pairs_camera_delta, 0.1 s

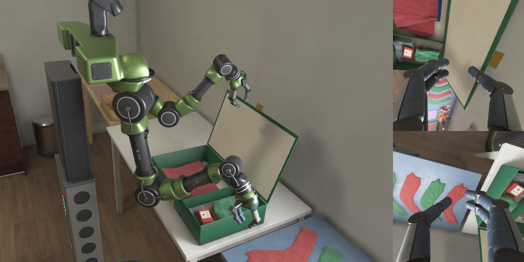R 187 345 1300, 5 86 51, -73 -32 61, 24, tips 0 -21 146, 12 20 147, -12 20 147. L 216 -141 1668, 18 81 55, 81 -45 38, 36, tips 0 27 145, 12 -26 147, -12 -26 147. Base. Camera 1185, 5 -88 -47

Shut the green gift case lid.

R: grip=-1 thumb thumb_x=+0 thumb_y=+0 thumb_z=+0 index index_x=+0 index_y=+0 index_z=+0 middle middle_x=+0 middle_y=+0 middle_z=+0 | L: position x=+27 y=-12 z=+17 rotation rx=+0.6 ry=+1.7 rz=+0.7 grip=+1 thumb thumb_x=+0 thumb_y=+0 thumb_z=+0 index index_x=+0 index_y=-1 index_z=+0 middle middle_x=+0 middle_y=+0 middle_z=+0 | base forward=+0 left=+0 turn_left=+0.0
